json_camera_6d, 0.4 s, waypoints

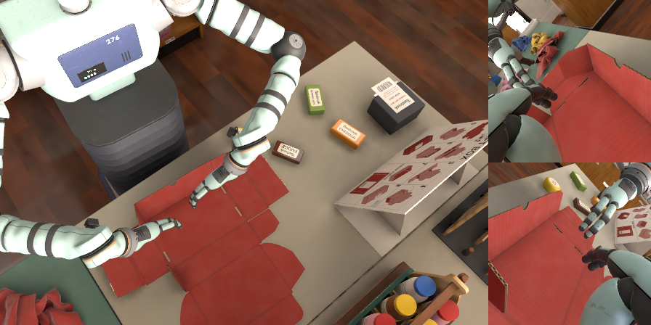R -229 194 1041, 0 43 90, 85 -47 23, 81, tips 13 -31 89, 18 110 90, 4 110 91. L -78 76 1107, -6 49 87, 80 -49 33, 81, tips 13 31 89, 18 -110 90, 3 -111 91. Base. Camera 1123, 1 -44 -90
{"right": {"position": [-0.229, 0.194, 1.041], "rotation": [-0.527, -0.766, 0.367, 0.850, -0.473, 0.232], "gripper": 0.081, "thumb": [0.013, -0.031, 0.089], "index": [0.018, 0.110, 0.090], "middle": [0.004, 0.110, 0.091]}, "left": {"position": [-0.078, 0.076, 1.107], "rotation": [-0.591, -0.721, 0.362, 0.804, -0.494, 0.329], "gripper": 0.081, "thumb": [0.013, 0.031, 0.089], "index": [0.018, -0.110, 0.090], "middle": [0.003, -0.111, 0.091]}, "base": [0.000, 0.000, 0.000]}

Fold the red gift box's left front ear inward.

{"right": {"position": [-0.140, 0.149, 1.087], "rotation": [-0.527, -0.765, 0.370, 0.850, -0.474, 0.230], "gripper": 0.081, "thumb": [0.013, -0.031, 0.088], "index": [0.017, 0.110, 0.090], "middle": [0.004, 0.110, 0.090]}, "left": {"position": [-0.017, -0.022, 1.157], "rotation": [-0.582, -0.732, 0.354, 0.795, -0.421, 0.437], "gripper": 0.081, "thumb": [0.013, 0.031, 0.089], "index": [0.018, -0.110, 0.090], "middle": [0.003, -0.111, 0.091]}, "base": [0.000, 0.000, 0.000]}
